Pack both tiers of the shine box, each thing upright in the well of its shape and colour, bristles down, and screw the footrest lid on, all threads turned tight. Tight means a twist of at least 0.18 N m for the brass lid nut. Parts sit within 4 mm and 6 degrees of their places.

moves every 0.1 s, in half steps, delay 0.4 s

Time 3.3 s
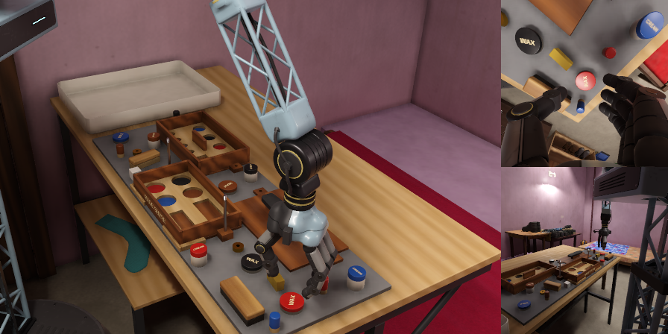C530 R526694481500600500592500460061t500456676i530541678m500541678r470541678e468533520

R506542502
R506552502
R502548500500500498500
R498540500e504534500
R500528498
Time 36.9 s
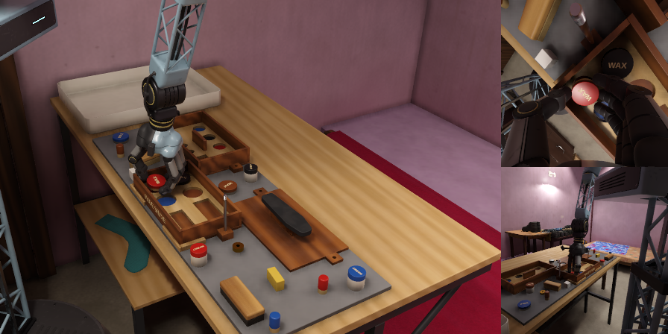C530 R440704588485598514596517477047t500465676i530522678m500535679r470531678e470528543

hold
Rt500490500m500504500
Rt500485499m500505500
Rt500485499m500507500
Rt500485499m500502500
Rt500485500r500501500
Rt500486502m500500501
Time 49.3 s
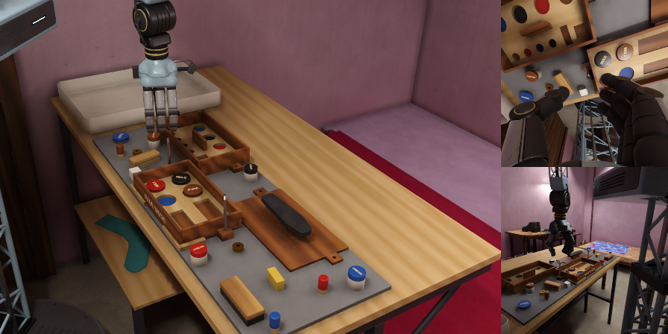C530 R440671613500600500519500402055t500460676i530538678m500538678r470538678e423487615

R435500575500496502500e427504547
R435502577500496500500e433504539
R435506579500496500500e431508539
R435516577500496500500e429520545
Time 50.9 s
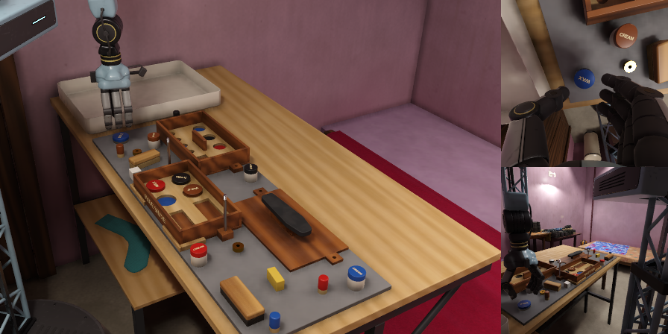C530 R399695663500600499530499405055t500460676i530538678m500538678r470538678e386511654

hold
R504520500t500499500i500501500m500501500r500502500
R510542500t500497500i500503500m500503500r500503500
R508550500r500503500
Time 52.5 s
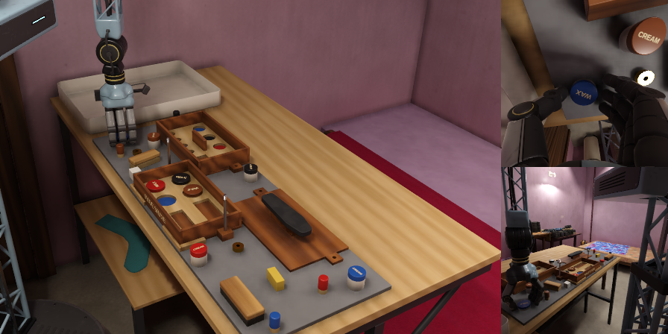C530 R401710663500600500531500405060t500457676i530540678m500541678r470540678e397525654

Rm500495500r500496500
Rt500504499i500499500m500499500r500499500
Rt500509497i500497499m500496499r500497499
R500496498t500515496i500494499m500493499r500494499
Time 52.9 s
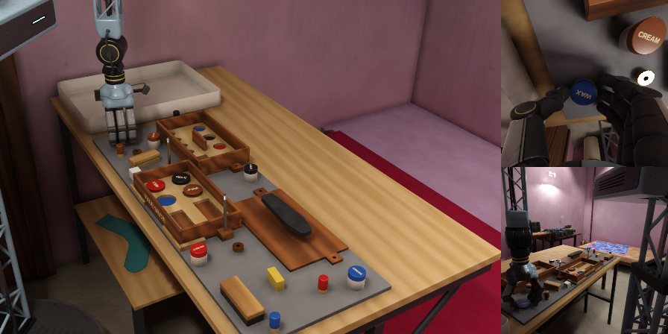C530 R401710663500600500531500405052t500461676i530536678m500537678r470536678e398525654

R500474498500498500500t500512497i500495499r500495499
R500448498500496500500i500495499m500489498r500495499
R504422490500492500500t500506499m500489498r500498500
R512406476500486500500t500503499i500500501m500490498r500500501
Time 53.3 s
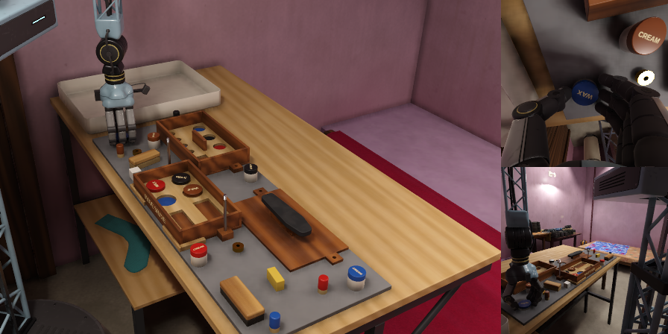C530 R401709663500600500531500405046t500466675i530532678m500536678r470532677e398525654

R523408458500484500500t500502500i500502501m500491498r500502501
R533422439500484500500t500501500i500503501m500492499
R537446429498486500500t500501500m500493499r500502500
R539466425498486502500t500501500i500502500m500494499r500502500
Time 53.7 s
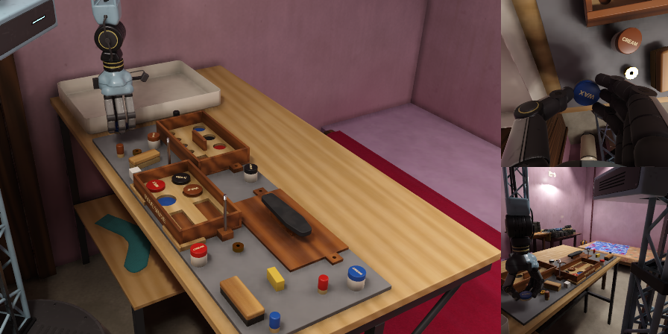C530 R401696662500600500536500407045t500469675i530527677m500537679r470527677e394515652

R541482421498486502500t500501500r500502500
R543492417500486500500m500495499
R545498415500486500500t500501500i500501500e585498431
R546498409500486502500
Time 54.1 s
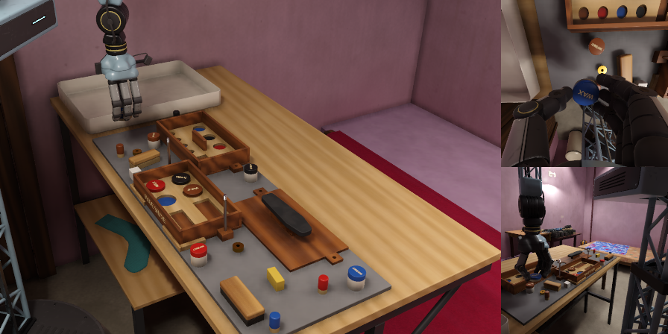C530 R408681649501600500546500411046t500467676i530529678m500536679r470529678e400498641

R546500405498486502500
R550500403500486500500
R550500403500484500500
R550500405500484500500
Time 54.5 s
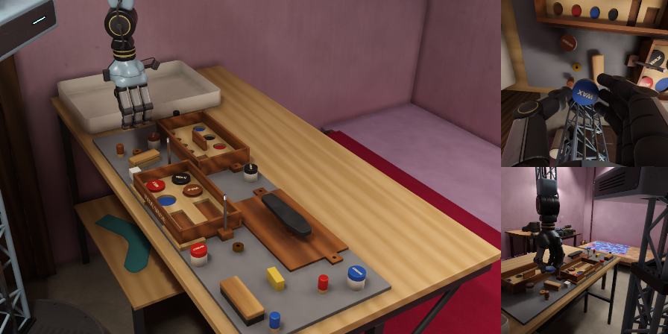C530 R418680631500600500556500417047t500466676i530530678m500536679r470531678e419495625

R548500405500486500500t500502499
R548502405500486500500
R550506405498484500500
R548518407498484500500t500504499i500499500m500494499
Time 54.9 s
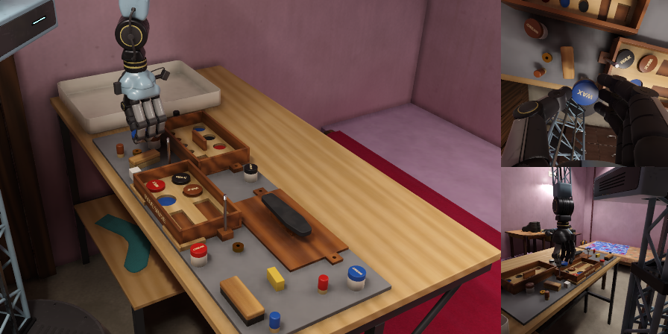C530 R429680610500600500565500424047t500466676i530531678m500536679r470531678e436495607

R545534415500486500500t500505499r500499500
R539554425500486500500m500493499
R529566444500486500500
R515568468500488498500m500495499
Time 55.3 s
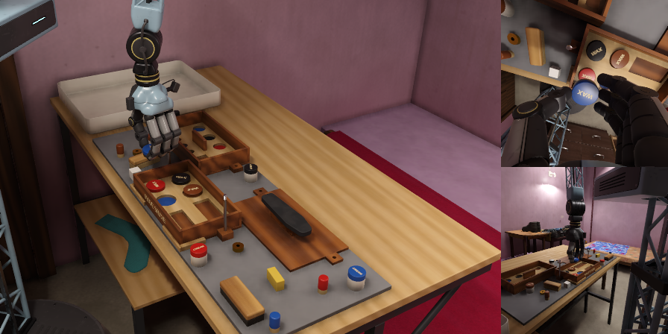C530 R440681589500600499574499433047t500465676i530531678m500535679r470531678e447496588

R508562486500490498500t500503500
R502546494
R500528498i500501500r500501500
R498512500t500502499m500496499
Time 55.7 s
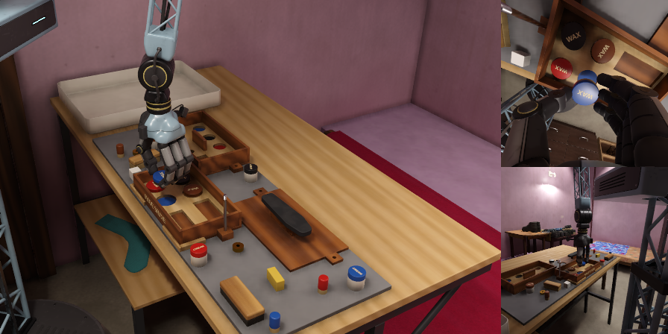C530 R447693574500600500581500441046t500466676i530530678m500535679r470530678e458507574

hold
hold
Rm500495499
Rt500505499i500499500m500494499r500499500
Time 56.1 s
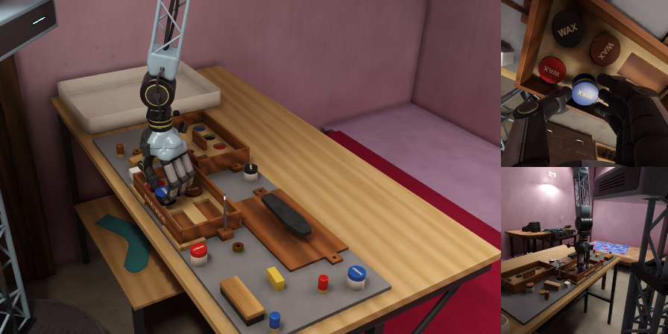C530 R448702573500600500583500444046t500466676i530530678m500535679r470530678e463518572

Rt500506499
R500500500i500498500
Ri500499500
Rt500504499m500495499
Rt500503500i500501500
R500500502t500502500m500496499r500501500
R502506504
R502510506498498500500i500501500
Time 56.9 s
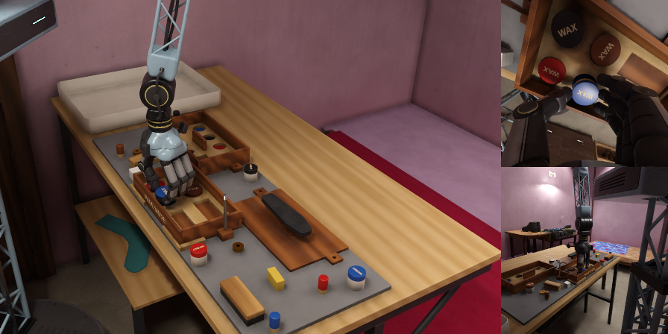C530 R448702573501600500583499444046t500466676i530529678m500535679r470530678e463519572

R500510504t500502499
R500510502
R500514498
R500512498t500503499m500495499
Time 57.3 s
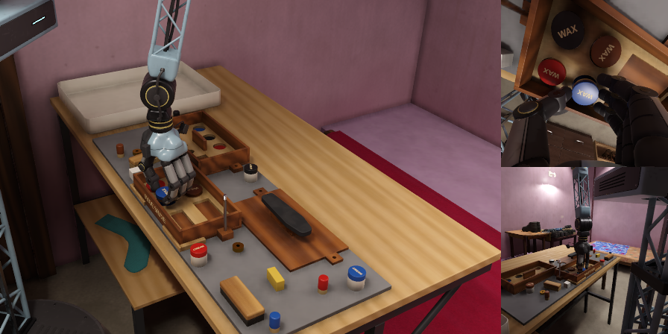C530 R448703574501600500583499444047t500466676i530530678m500535679r470530678e463519573

R500506500t500505499i500499500m500494499r500499500
hold
hold
hold
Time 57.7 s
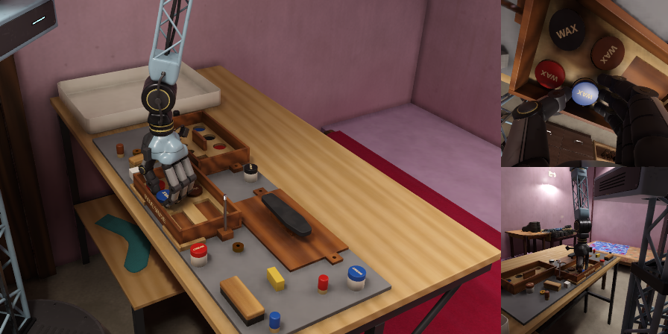C530 R448706574500600499583499445047t500465676i530530678m500535678r470531678e464522575

Rm500495499
Rt500504499
hold
Rt500503500
Rt500502500m500497500
Rt500501500m500499500
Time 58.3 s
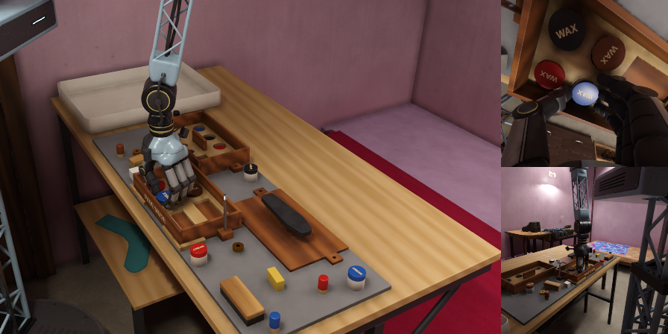C530 R448706574501600499583499445046t500466676i530530678m500535678r470530678e464523575

Rt500499500i500501500m500501500r500501500
hold
Rt500498500i500502500m500501500r500502500
Ri500502500m500501500r500502500
Rt500495500i500505500m500505500r500505500
Rt500493500i500506500m500506500r500506500
Ri500506500
Rt500495499m500504499r500503500
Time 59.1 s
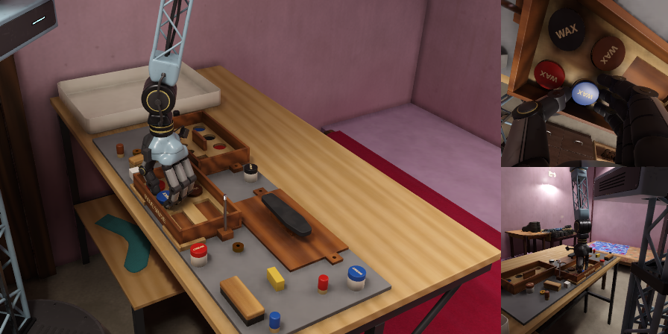C530 R448706574501600499583499445048t500465676i530530678m500536679r470531678e464523575

R500494500t500498499
R500474500t500501500r500501500
R500448498500494502500m500498500
R504420490500484502500m500496500
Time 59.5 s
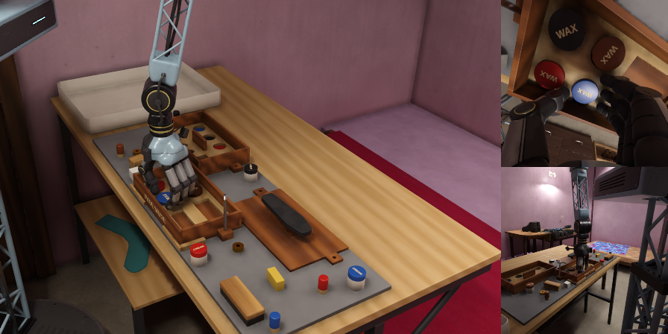C530 R448706574501600499583499445056t500461676i530535678m500540678r470536678e464523575

R514408478500478500500m500495500
R523410458500474500500
R533424437500474502500
R543446421500474502500
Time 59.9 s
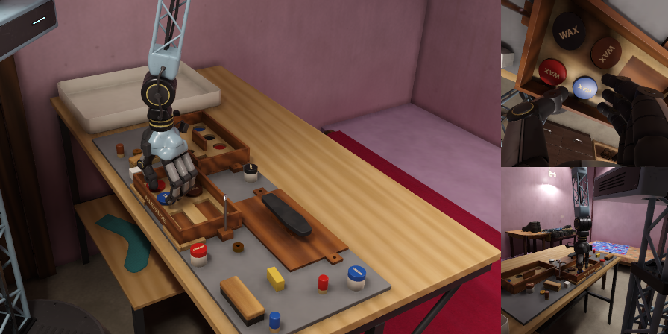C530 R448703574500600499584499445061t500458675i530538678m500543678r470537678e462517575

R551468411500474502500
R552484405500474500500
R552494403502474500500
R552498405502474500500
